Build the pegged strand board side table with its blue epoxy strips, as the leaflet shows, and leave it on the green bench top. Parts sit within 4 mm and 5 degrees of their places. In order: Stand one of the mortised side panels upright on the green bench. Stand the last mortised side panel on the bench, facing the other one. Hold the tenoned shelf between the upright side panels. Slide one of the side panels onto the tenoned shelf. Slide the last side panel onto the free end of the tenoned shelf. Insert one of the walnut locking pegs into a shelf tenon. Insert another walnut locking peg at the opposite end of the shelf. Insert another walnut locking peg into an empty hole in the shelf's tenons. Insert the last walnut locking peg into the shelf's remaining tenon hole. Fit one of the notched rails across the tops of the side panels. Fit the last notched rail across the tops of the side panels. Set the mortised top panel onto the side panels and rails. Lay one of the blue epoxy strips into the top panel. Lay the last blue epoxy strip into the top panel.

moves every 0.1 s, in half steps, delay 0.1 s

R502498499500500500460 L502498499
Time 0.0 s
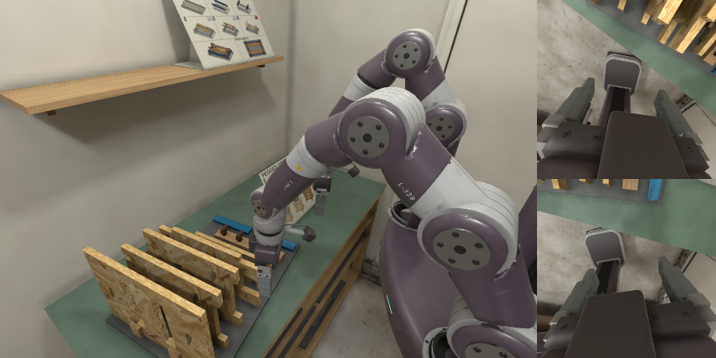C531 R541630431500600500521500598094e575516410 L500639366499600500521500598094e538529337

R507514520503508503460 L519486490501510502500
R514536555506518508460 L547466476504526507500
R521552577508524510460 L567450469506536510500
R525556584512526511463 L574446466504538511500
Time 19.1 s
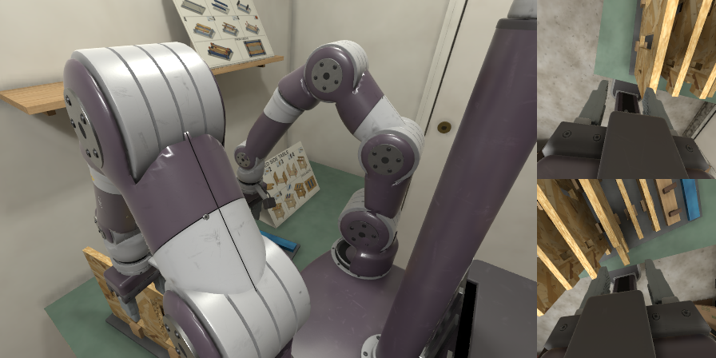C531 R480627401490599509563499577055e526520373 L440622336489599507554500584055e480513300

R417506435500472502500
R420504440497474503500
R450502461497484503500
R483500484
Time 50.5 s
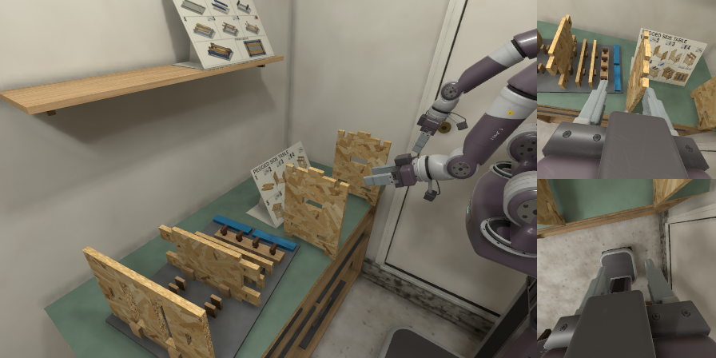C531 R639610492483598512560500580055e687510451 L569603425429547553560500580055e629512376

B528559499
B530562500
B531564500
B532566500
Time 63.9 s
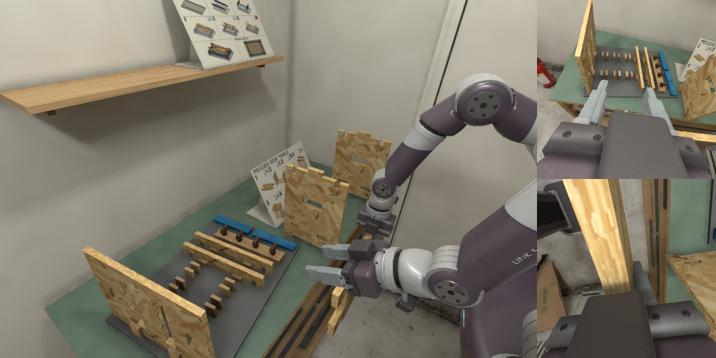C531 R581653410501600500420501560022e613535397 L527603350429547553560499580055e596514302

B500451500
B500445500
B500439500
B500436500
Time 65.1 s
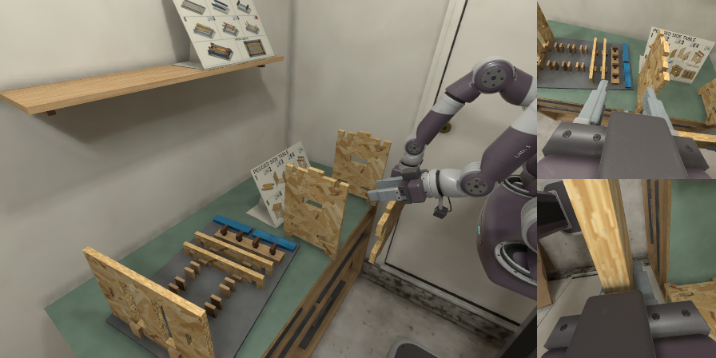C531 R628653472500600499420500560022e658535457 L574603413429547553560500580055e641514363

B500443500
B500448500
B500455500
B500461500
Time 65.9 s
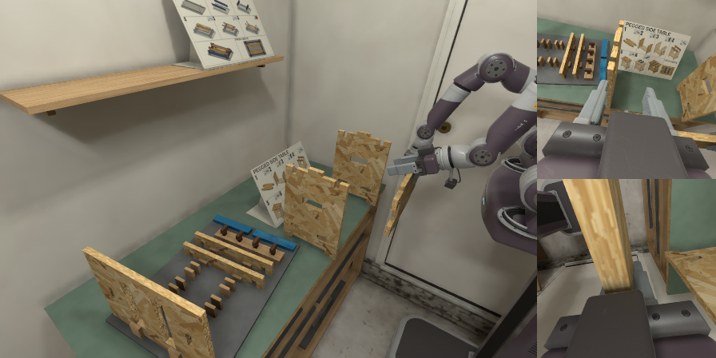C531 R652653504500600499420500560022e682535489 L598603445429547553560500580055e665514395

hold
hold
R501498496 L501502496 B500500500
R504510501e502514499 L504514499e500516500
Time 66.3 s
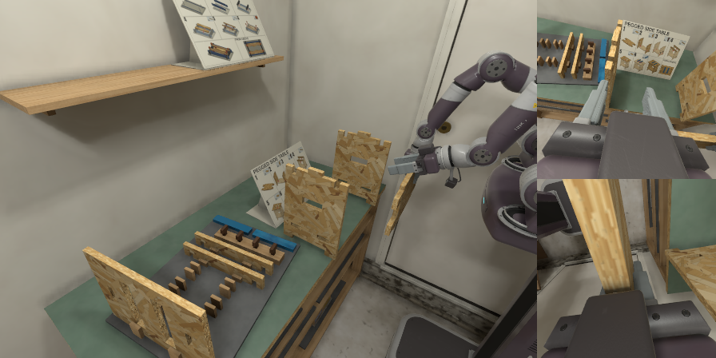C531 R652653504500600500420500560022e682535489 L598603444429547553560500580055e665515395

R504528501e502530499 L504532501e500534500
R502540499e500542498 L504546501e497546503
R500546498e498546500 L502550499e490546508
R501542496e500544500 L501548496e495544505
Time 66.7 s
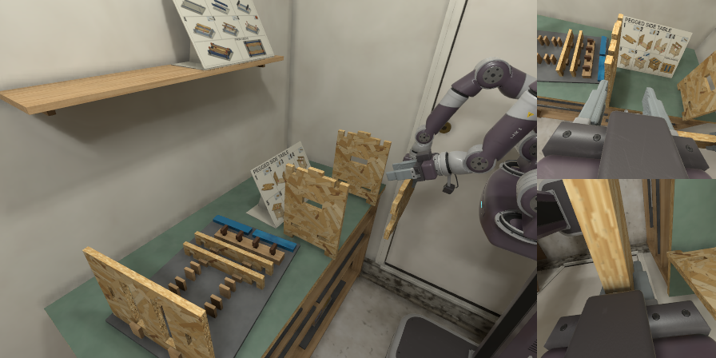C531 R652661504500600500420500560022e681544490 L599611445429547553560500580055e664523396

R501538496e502540499 L501544496e500544500
R500530498e507536496 L503534497e510542494
R502514499e510524494 L504518499e515530489
hold
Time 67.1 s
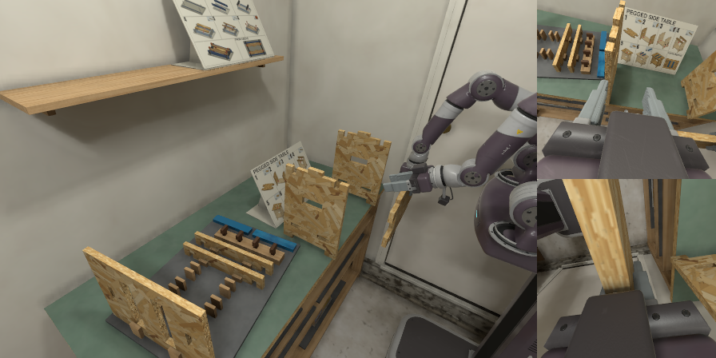C531 R652670504500600500420501560022e682552489 L598620445429547553560500580055e665532395

hold
hold
hold
hold
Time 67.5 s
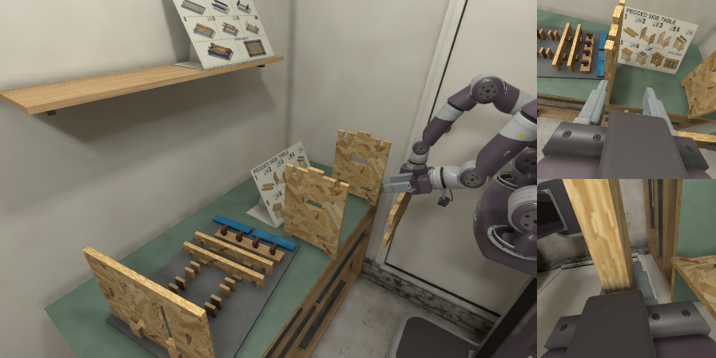C531 R652670504500600500420500560022e682552489 L598620445429547553560500580055e666532395

R508464473498484501500 L482520490495500495500
R515434448500468502500 L461542482492500490500
R514424440499462504500 L452550478491500487500
R511432445499464504500 L454548479491500487500
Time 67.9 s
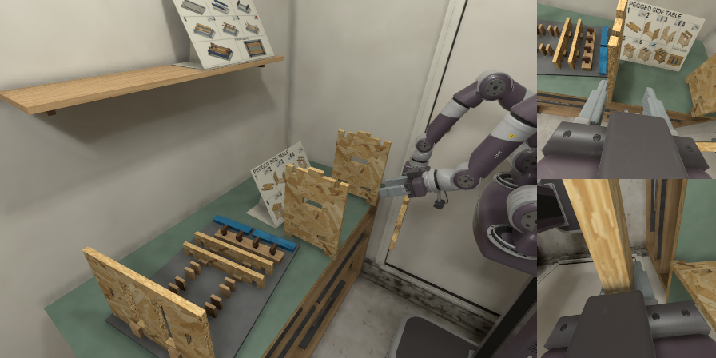C531 R654664499500600500413500550022e686547485 L594625444431551552560500580055e660533398

R498456465503476513500 L472530487494500492500
R485486484507486524500
R476508498509494531500 L502498499
R469516509510498535500
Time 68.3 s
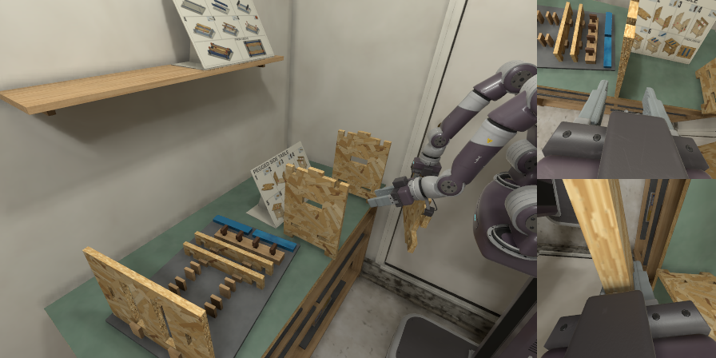C531 R652656491487599504406487531022e695541477 L588632441435557549560500580055e651535400

R465520510510500537500
R465520510510500537500e494530501
R465518508510500535500e483532504
R461516499508500537500e477538501 Le500502498
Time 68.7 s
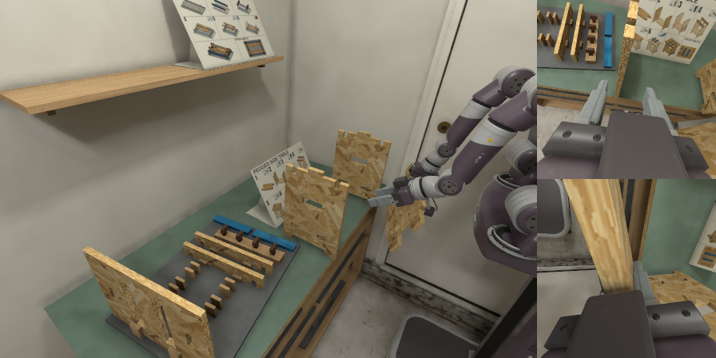C531 R645662495461591513413459529022e693547478 L588632441435557549560500580055e652535400

R466520504512500538500e472546506 Le498500500
R464518506511498540500e469554509 Le496500501
R465516508510498537500
R467518511510500537500
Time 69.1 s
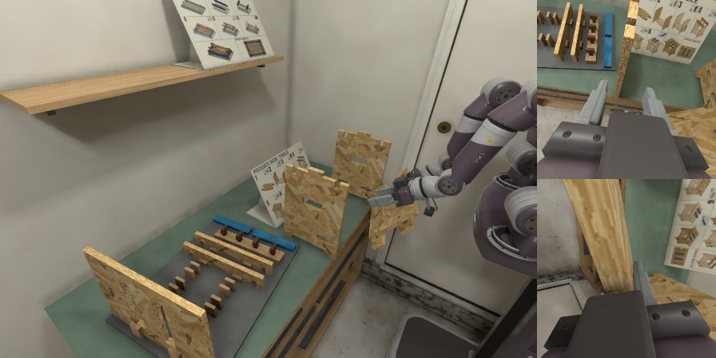C531 R636667497438575521428434524022e686558480 L588632441435557549560500580055e651535400

R466518514512502538500
R463520516512504536500
R458520521512508534500
R453522526514514534500
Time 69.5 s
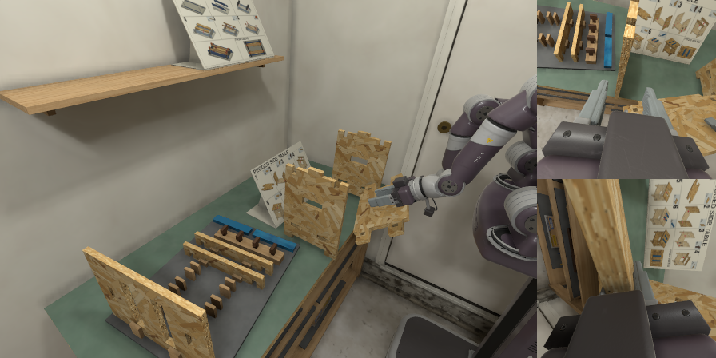C531 R628673500422555530448416519022e677575481 L588632441435557549560500580055e651535400

R450522529514516534500
R450522529515516532500
R452522530515516532500
R452522530515516532500
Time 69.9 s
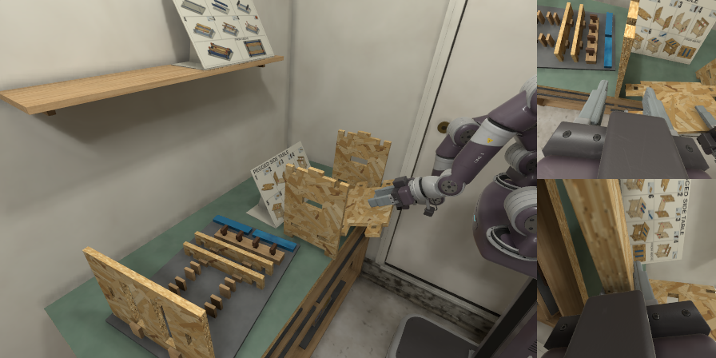C531 R618678506417535544468406514022e671590479 L588632441435557549560500580055e651535400

R454522528515516532500
R454522530515516532500
R451524532512512528500
R448528535509508523500
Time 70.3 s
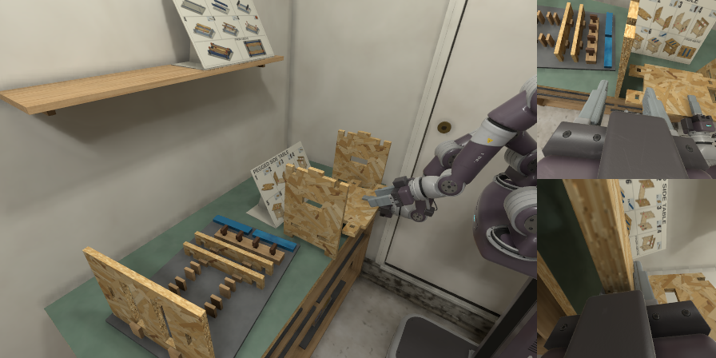C531 R607684513419511558490401505022e666611477 L588632441435557549560500580055e651535400

R447530541505504515500
R447532543
R457530533
R477524519e510554509 Le496500501
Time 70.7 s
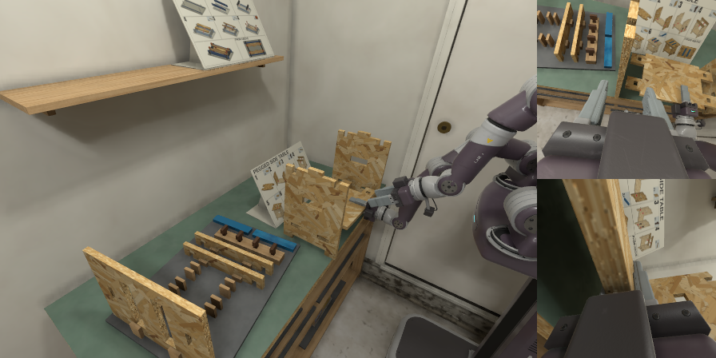C531 R594693523422501562499400501022e664630481 L588632441435557549560500580055e652535400

R492512508e512536503 Le494500501
R500498502e508518502
Re500508502
hold
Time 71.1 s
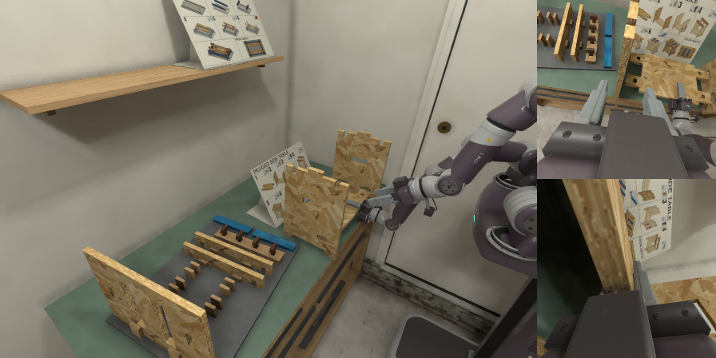C531 R591697524421501562499400501022e666634481 L588631441435557549560500580055e651535401

R502494500502500507500
hold
L504498501
L506498501
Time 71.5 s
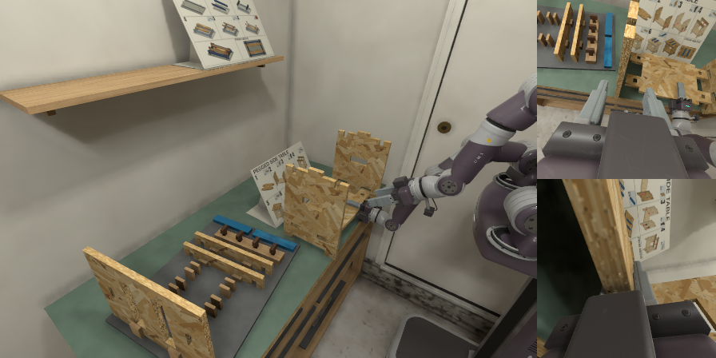C531 R591697524421500562500400500022e666635481 L588632441435557549560500580055e651535401

hold
hold
hold
L506516536499506498505
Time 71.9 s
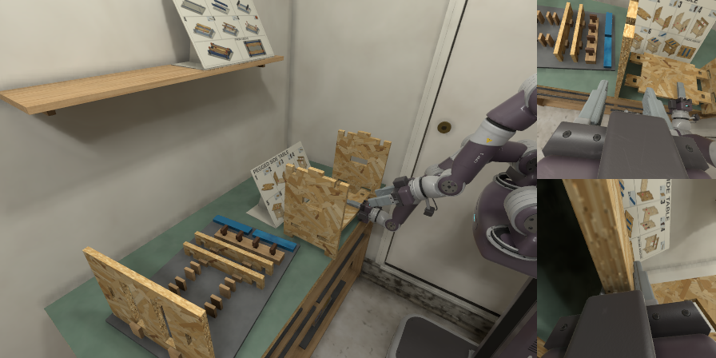C531 R591697524421500562500400500022e666635481 L588632441435557549560500580055e651535401

L509536574497510495500
L511546591495512495500
L513546592495514497500
L514544588497512495500
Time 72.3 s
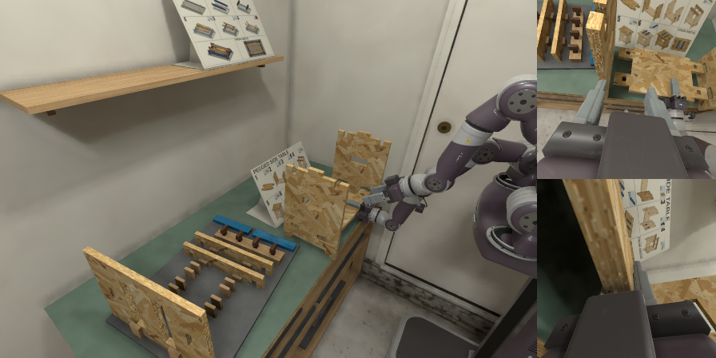C531 R591697524421500562500400500022e666635481 L589641458441561552566501575060e644541413

L511542581497508495500
R502492499 L508538568496502493500
L502534554494496490500
L495528540495486488500
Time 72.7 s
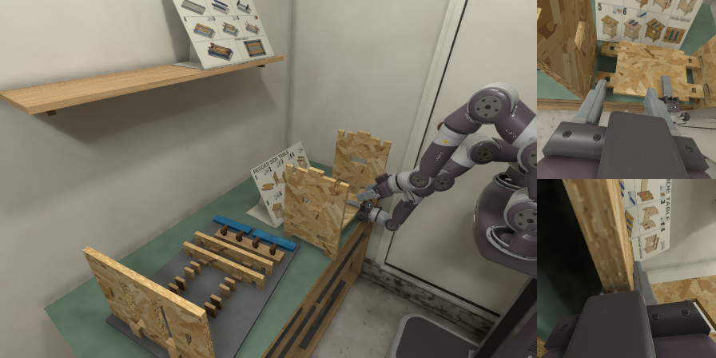C531 R591697524421500562500400500022e666635481 L589650473445566551567499574060e640547425

L492524527493478488500
L490522516493474488500
L489520512493472488500
L489520512493470488500
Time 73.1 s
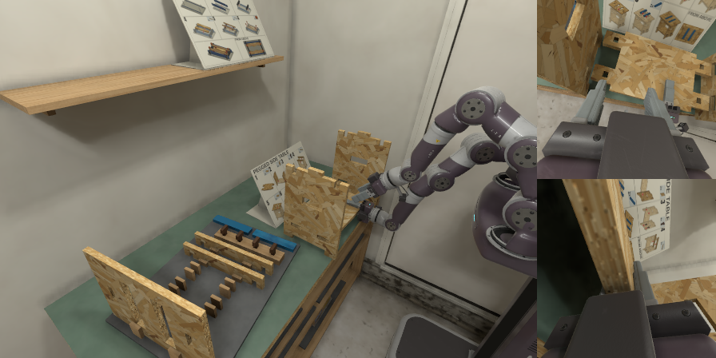C531 R591697524421500562500400500022e666635481 L586655478443574536552499585060e639550432

L488520514493470486500
L487520513493470486500
L489518510493472488500
L497510505496482493500
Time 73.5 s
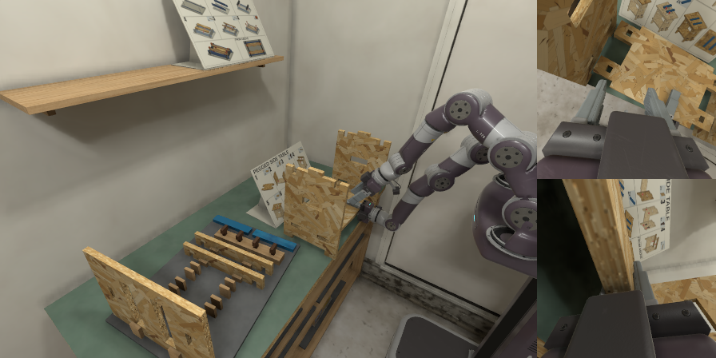C531 R591697524421500562500400500022e666635481 L583660480445581519532500595060e637554440

L502502500
hold
hold
hold
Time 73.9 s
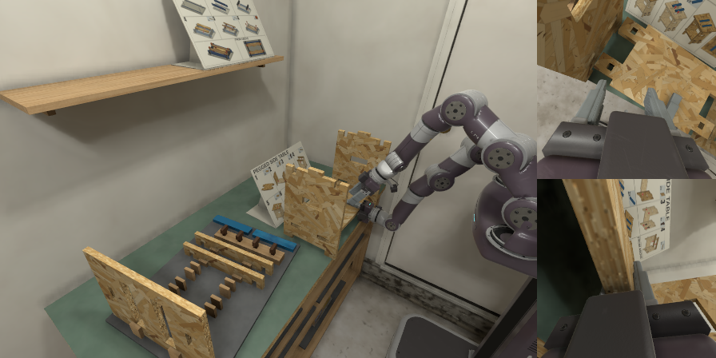C531 R591697524421500562500400500022e666635481 L583661481445582517529500596060e637554441

hold
L501500496
hold
hold
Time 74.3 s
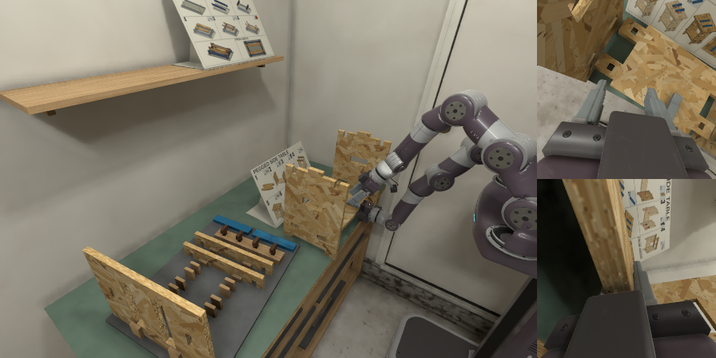C531 R591697524421500562500400500022e666635481 L582661480445582517529500596060e637555441

hold
L502512476502510507500
L502530455505522514500
L505540444508528516500
L506540442510532517500
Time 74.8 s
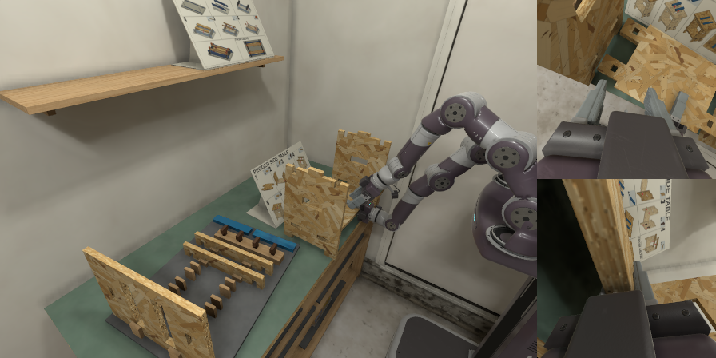C531 R591697525421500562500400500022e666635481 L582664476443579522537500593060e635556439

L507540446510534517500
L508542448510534517500
L508542448510532517500
L511542447510532517500
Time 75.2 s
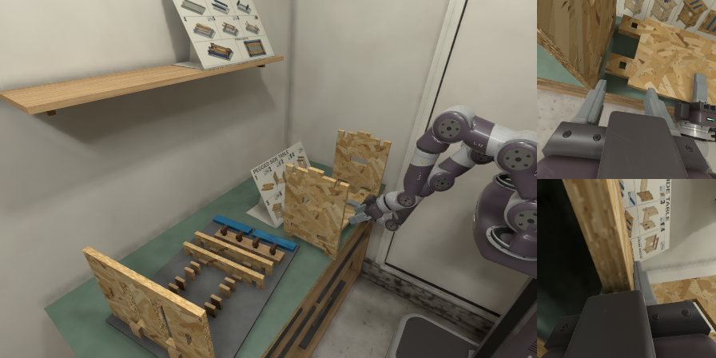C531 R591697524421500562500400500022e666635481 L584674464442568545560499580060e624568430

L509528461509524513500
L506510483
hold
hold
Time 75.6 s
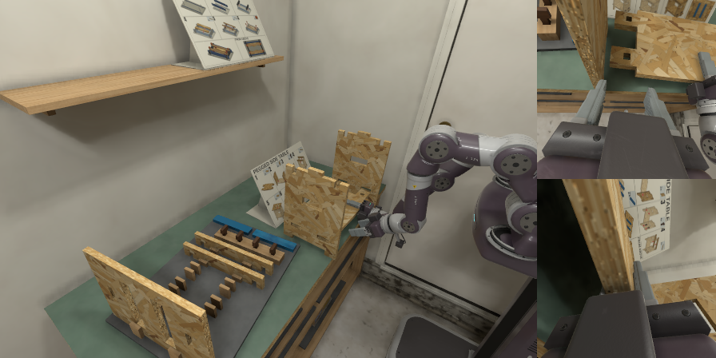C531 R591697524421500562500400500022e666635481 L585680457444561556570500571060e618575425

hold
hold
R502492499501498506500
R504490499501496506500
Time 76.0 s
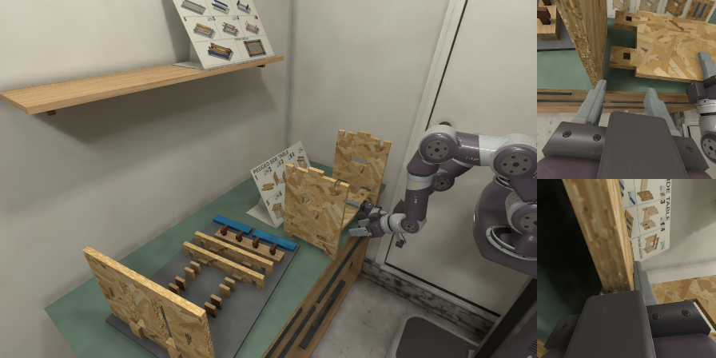C531 R591697524421500561500400500022e666635481 L585680458444561556570500571060e618575425

R506488501501494504500
R504486501501494504500
hold
hold
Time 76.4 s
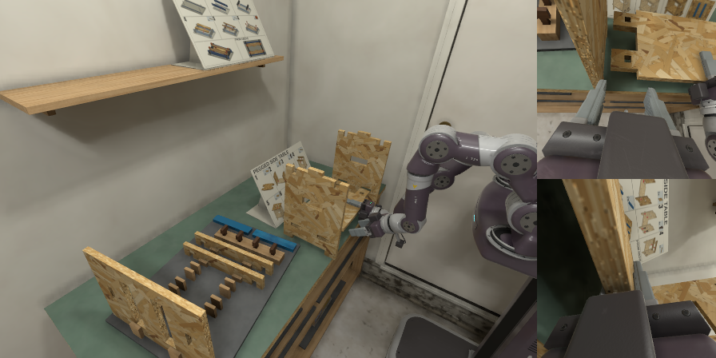C531 R592695524418499558501400500022e667634483 L585680458444561556570500571060e618575425

hold
hold
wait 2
R504492499
hold
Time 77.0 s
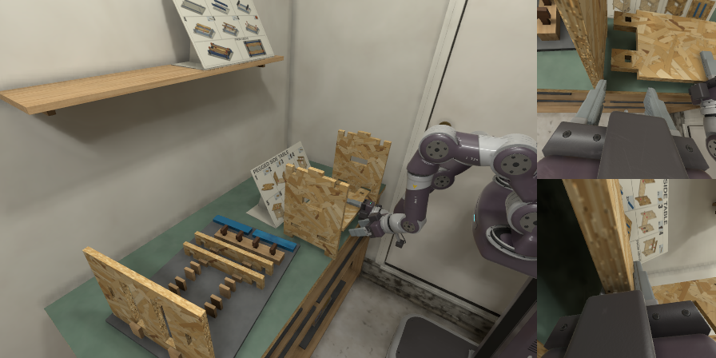C531 R592696524419499558501400499022e667634483 L585680458444561556570500571060e618575425

hold
R502492500
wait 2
L489526487508496510495
L475556476518492521500
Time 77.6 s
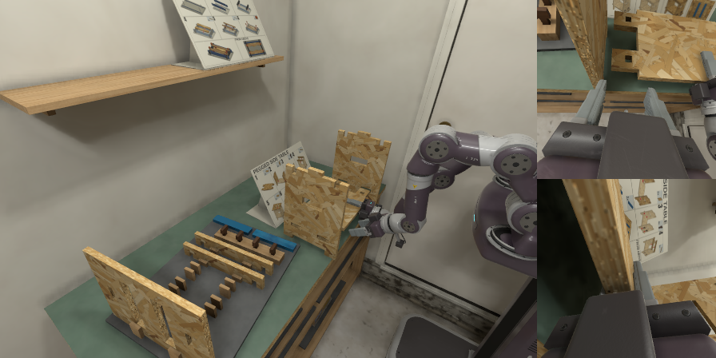C531 R592695524419499558501400499022e667634483 L584680457443560556570500571059e616578425

L470568470523490524500
L471566468523490526500
L473564467523490526500
L474560471521490524500
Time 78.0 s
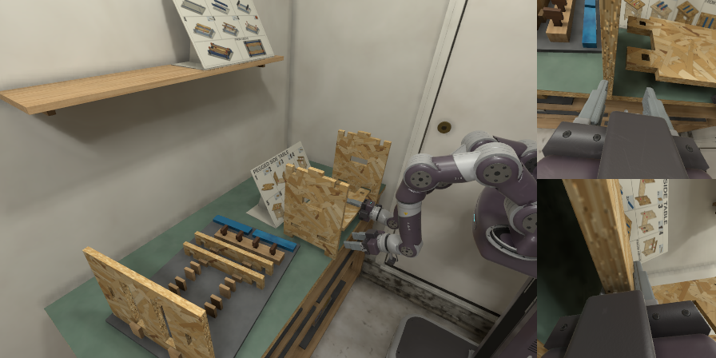C531 R592695524418499558501400499022e667633483 L578694451431541559565501576055e610606420

L470550487516492518500
L464536504509494513500
L460524521505496505500
L457516533
